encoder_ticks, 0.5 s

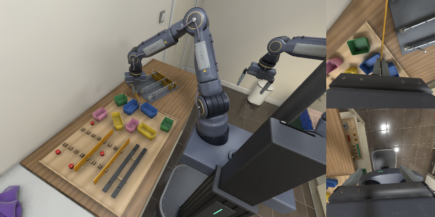R joints -43 25 12 100 -17 73 62, 305 52 283, 0 0 -100, 0 -100 0, 110. L joints 39 26 -60 97 29 52 -61, 105 629 113, 0 0 -100, 72 -69 0, 2. Torso joints 574. Base. Camera -503 248 695, 68 21 -70, 43 -89 15
1559,2335,2188,3181,1851,2883,2758,110,2488,2343,1366,3146,2383,2640,1357,2,574,0,0,2048

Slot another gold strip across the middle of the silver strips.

1559,2334,2188,3180,1851,2885,2758,110,2268,2415,1306,3126,2399,2650,1695,0,574,0,0,2048
